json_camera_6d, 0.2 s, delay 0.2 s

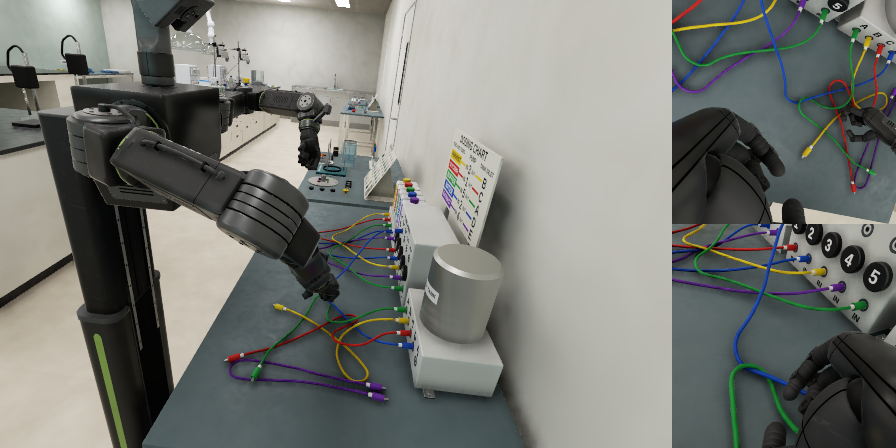R -55 184 909, -39 66 64, 78 -13 61, 11, tips 14 23 90, 15 56 92, 6 37 62, -8 34 55, -18 33 50. L -92 -180 1016, -34 63 -70, -36 -77 -52, 11, tips 14 -23 91, 14 -56 92, 6 -37 62, -9 -33 55, -18 -33 50. Base. Camera 628, 9 -91 -41
{"right": {"position": [-0.055, 0.184, 0.909], "rotation": [-0.479, -0.745, 0.465, 0.784, -0.126, 0.607], "gripper": 0.011, "thumb": [0.014, 0.023, 0.090], "index": [0.015, 0.056, 0.092], "middle": [0.006, 0.037, 0.062], "ring": [-0.008, 0.034, 0.055], "little": [-0.018, 0.033, 0.050]}, "left": {"position": [-0.092, -0.180, 1.016], "rotation": [0.866, -0.073, -0.495, -0.362, -0.773, -0.520], "gripper": 0.011, "thumb": [0.014, -0.023, 0.091], "index": [0.014, -0.056, 0.092], "middle": [0.006, -0.037, 0.062], "ring": [-0.009, -0.033, 0.055], "little": [-0.018, -0.033, 0.050]}, "base": [0.000, 0.000, 0.000]}

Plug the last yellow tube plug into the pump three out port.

{"right": {"position": [-0.085, 0.194, 0.921], "rotation": [-0.701, -0.675, 0.231, 0.539, -0.288, 0.792], "gripper": 0.011, "thumb": [0.014, 0.023, 0.090], "index": [0.014, 0.056, 0.092], "middle": [0.006, 0.037, 0.062], "ring": [-0.008, 0.034, 0.055], "little": [-0.017, 0.033, 0.050]}, "left": {"position": [-0.092, -0.180, 1.016], "rotation": [0.866, -0.073, -0.495, -0.363, -0.773, -0.520], "gripper": 0.012, "thumb": [0.014, -0.023, 0.091], "index": [0.014, -0.057, 0.092], "middle": [0.006, -0.036, 0.062], "ring": [-0.009, -0.034, 0.055], "little": [-0.018, -0.033, 0.050]}, "base": [0.000, 0.000, -0.001]}
